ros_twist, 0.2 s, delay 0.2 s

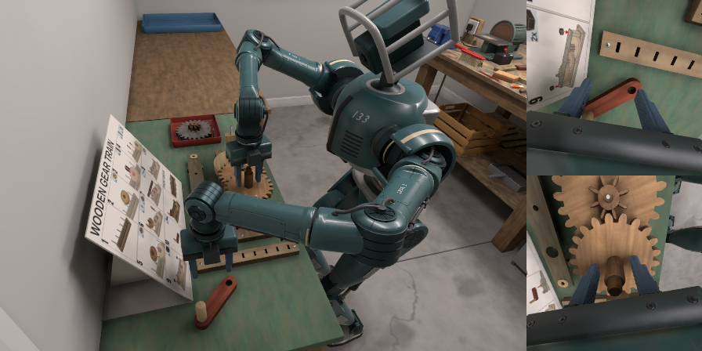R 410 41 117, 0 1 -100, -99 -15 0, 46. L 545 269 64, 0 0 -100, -100 1 0, 64. Base. Camera 569 712 694, -22 -74 -63, -97 25 4

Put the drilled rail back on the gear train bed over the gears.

right_twist: {linear: {x: -0.001, y: 0.000, z: 0.137}, angular: {x: 0.00, y: 0.00, z: 0.00}}
right_gripper: {position: 0.046}
left_twist: {linear: {x: -0.001, y: -0.041, z: -0.001}, angular: {x: 0.00, y: 0.00, z: 0.00}}
left_gripper: {position: 0.056}
cmd_vel: {linear: {x: 0.000, y: 0.000}, angular: {z: 0.00}}
